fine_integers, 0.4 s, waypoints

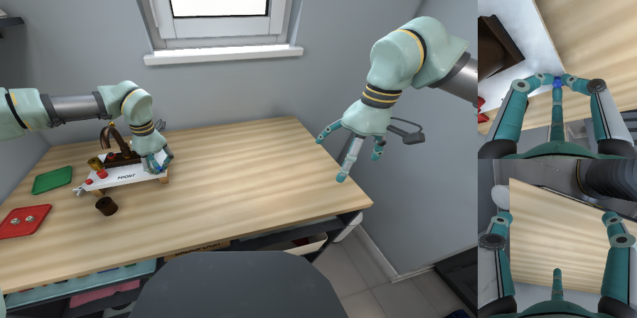R 439 -283 202, 0 0 -100, 0 100 0, 142, tips 0 -82 147, 71 41 147, -71 41 147. L 523 267 80, -1 3 -100, 34 -94 -3, 15, tips 0 15 146, 13 -7 146, -14 -8 146. Base. Camera 108 -2 510, 72 -1 -69, -1 -100 0
43886,-28255,20199,-3,-31398,-25,14210,0,-8183,14667,7070,4081,14674,-7071,4081,14674,52262,26716,7992,-30633,-5328,-3,1465,0,1505,14628,1306,-740,14644,-1376,-800,14617,0,0,0

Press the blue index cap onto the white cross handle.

43885,-28252,20200,-1,-31404,-18,14210,0,-8180,14669,7068,4080,14675,-7068,4079,14675,52268,27216,9992,-30626,-5195,70,40,0,205,14028,-294,160,13644,124,100,13717,1,4,8
